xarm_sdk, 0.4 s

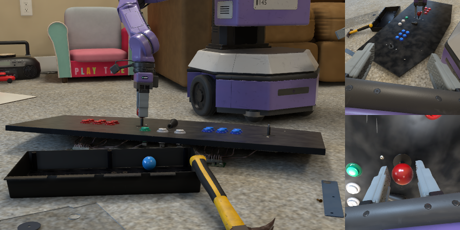R 244 -579 94, 9 -9 -99, -96 25 -11, 47. L 429 64 340, -7 -94 -32, -93 18 -33, 94. Camera 1527 -1069 389, -89 41 -22, 42 91 -1
right.set_servo_cartesian([243.9, -579.4, 94.2, -173.5, -3.5, -104.7])
right.set_gripper_position(423)
left.set_servo_cartesian([429.3, 63.7, 339.7, -134.3, -62.6, -143.4])
left.set_gripper_position(850)

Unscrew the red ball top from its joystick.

right.set_servo_cartesian([243.9, -579.8, 93.9, -173.5, 3.9, -166.3])
left.set_servo_cartesian([429.4, 63.7, 339.7, -134.3, -62.6, -143.5])
